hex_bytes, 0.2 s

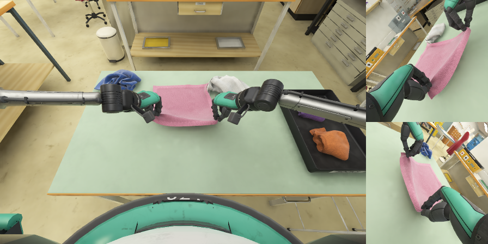R 135 480 332, 0 100 0, -66 0 75, 0, tips 16 39 126, 22 51 126, 8 52 126, -13 47 122, -28 49 109. L -108 486 350, 3 100 5, -55 5 -84, 0, tips 15 -50 120, 21 -54 125, 3 -58 126, -13 -49 122, -27 -51 109. Base. Head 0 54. Camera 1371, 0 84 54, 100 0 0

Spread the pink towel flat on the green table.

8C375E8118068067E8FFF8008008008008008008008008008008008008008008008419067F87CC811862FFF800800800800800800800800800800800800800800800800800800800800
